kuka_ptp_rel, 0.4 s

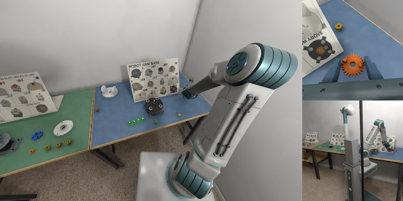R joints 33 25 28 127 36 -22 142, 604 -99 83, 71 -18 -68, -24 -97 0, 51. Torso joints 483. Base. Head 2 48. Camera 2 153 643, 67 2 -74, 4 -100 0

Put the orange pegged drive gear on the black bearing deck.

PTP_REL {A1 4.59, A2 -4.60, A3 9.75, A4 0.93, A5 -8.56, A6 10.14, A7 -0.69}
GRIP(40.8)
